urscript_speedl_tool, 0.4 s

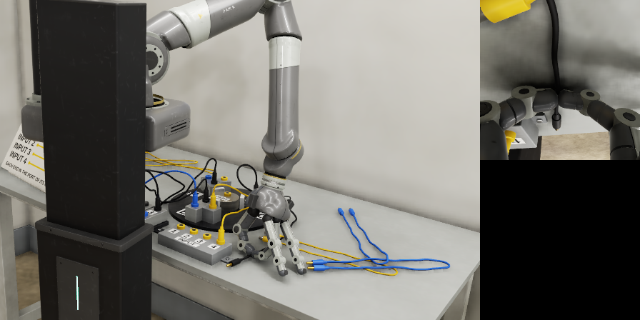R 69 632 1252, -20 95 -24, 70 -3 -71, 0, tips 0 -14 157, 30 125 157, 0 6 160, -30 118 163. Base. Camera 636, 2 30 96, 100 -6 0

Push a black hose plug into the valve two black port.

speedl(in_tool([0.000, 0.000, 0.000, 0.00, 0.00, 0.00]), a=5)
rq_move(255)
set_thumb([0.000, 0.004, -0.002])
set_index([0.000, -0.003, 0.002])
set_middle([0.000, -0.005, -0.004])
set_ring([0.000, -0.023, 0.015])
set_base([0.000, 0.000, 0.000])
